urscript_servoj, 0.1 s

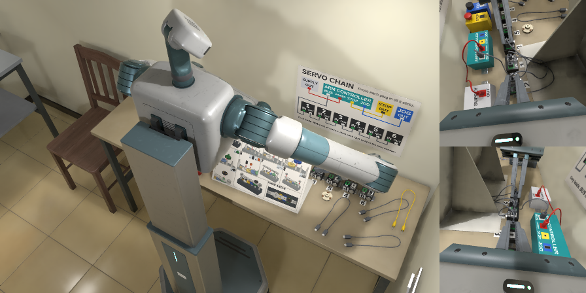R joints 38 58 -82 72 144 -54 -119, 467 -327 52, -2 81 -59, 100 0 -2, 14. L joints 55 9 -102 86 58 -37 -7, 467 -189 57, 0 -58 -82, -100 2 -1, 14. Torso joints 925. Base. Camera -663 -660 1528, 52 40 -75, 53 -84 -8
servoj([0.6654, 1.0094, -1.4371, 1.2597, 2.5080, -0.9441, -2.0779]) # right
rq_move(228) # right
servoj([0.9625, 0.1570, -1.7888, 1.4992, 1.0171, -0.6451, -0.1169]) # left
rq_move(227) # left
set_torso([0.925])
set_base([0.000, 0.000, 0.0000])

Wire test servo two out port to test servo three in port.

servoj([0.6655, 1.0084, -1.4367, 1.2581, 2.5091, -0.9456, -2.0779]) # right
rq_move(254) # right
servoj([0.9527, 0.1539, -1.7906, 1.4858, 1.0123, -0.6386, -0.1186]) # left
rq_move(254) # left
set_base([0.000, 0.000, -0.0001])
